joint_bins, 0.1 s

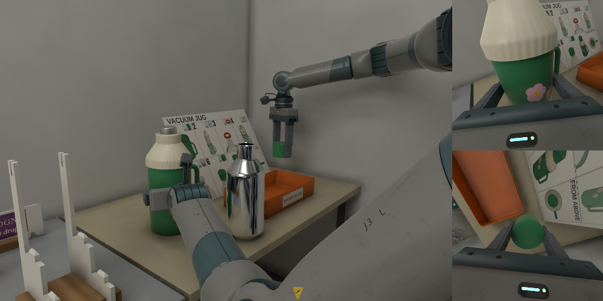R joints 82 83 -94 78 92 -78 -45, 481 -725 120, -1 1 -100, 63 -77 -1, 70. L joints 35 -2 -52 77 -152 23 -2, 704 -258 91, 59 -77 -24, -80 -61 0, 109. Torso joints 730. Camera 295 502 387, 31 -93 -21, -95 -31 0

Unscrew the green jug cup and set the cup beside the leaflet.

121 126 127 119 132 135 133 121 128 128 128 128 128 128 128 197 128
